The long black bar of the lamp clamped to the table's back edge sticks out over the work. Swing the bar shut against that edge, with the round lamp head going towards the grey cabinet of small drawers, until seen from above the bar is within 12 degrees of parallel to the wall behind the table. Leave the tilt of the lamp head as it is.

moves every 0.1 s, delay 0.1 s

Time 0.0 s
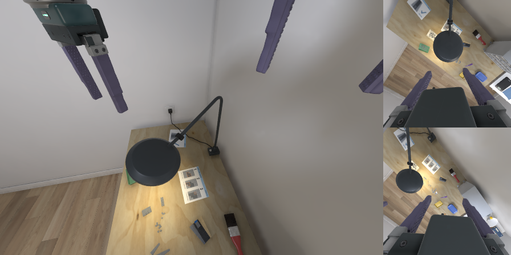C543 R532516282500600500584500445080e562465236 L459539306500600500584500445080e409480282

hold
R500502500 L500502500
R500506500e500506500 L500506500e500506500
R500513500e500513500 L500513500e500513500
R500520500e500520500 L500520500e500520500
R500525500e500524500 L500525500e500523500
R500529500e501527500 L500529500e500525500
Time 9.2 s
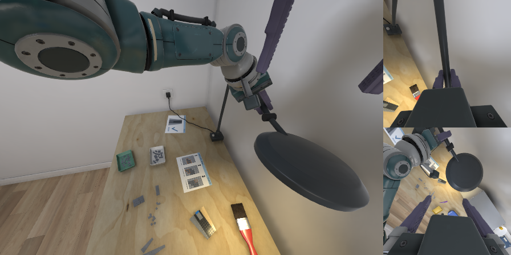C544 R535517280500600500584500445080e565466234 L560559326567572521574434490016e477504280

hold
hold
L500499500
L499499500
L493497500
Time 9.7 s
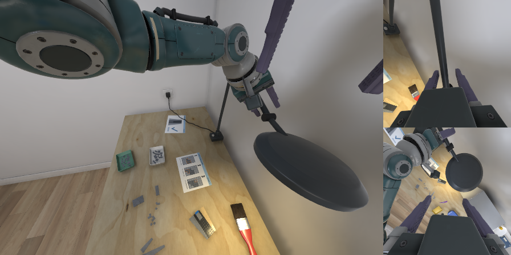C544 R535517280500600500584500445080e565466234 L561558325567571520574433489042e478504280

L485493498500499501500
L473486495
L464479492
L456477489
L454479488
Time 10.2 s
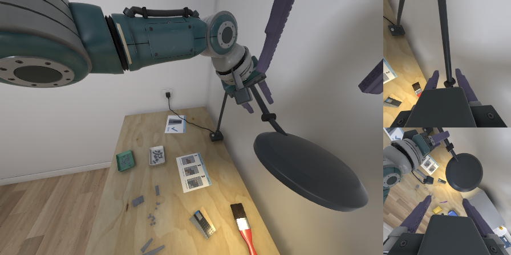C544 R535517280500600500584500445080e565466234 L552554324567572521574434490042e465508282

L455485489e449498503
L460489490
L470493493
L481495495
L490498498
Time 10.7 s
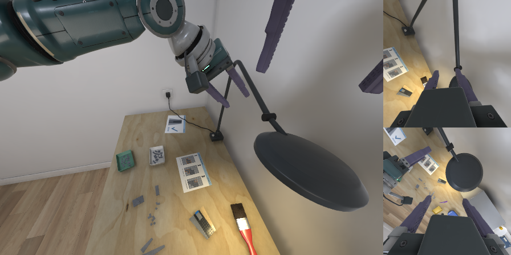C544 R535517280500600500584500445080e565466234 L533546319567572521574434490042e442507283

hold
hold
hold
hold
hold
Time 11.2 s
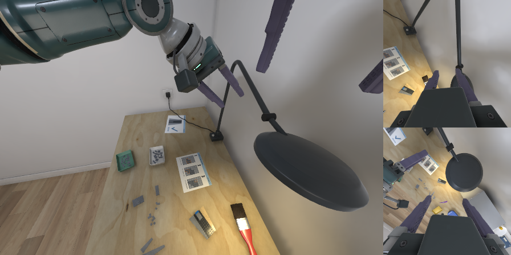C544 R535517280500600500584500445080e565466234 L530546318567572521574434490042e439507283

hold
hold
hold
hold
hold
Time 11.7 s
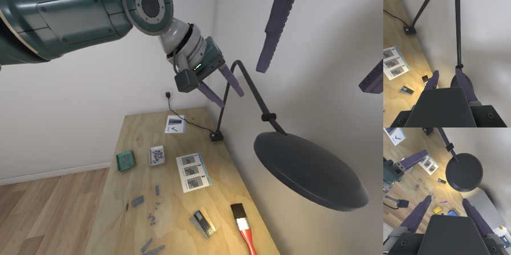C544 R535517280500600500584500445080e565466234 L530546318567572521574434490042e440507283

done
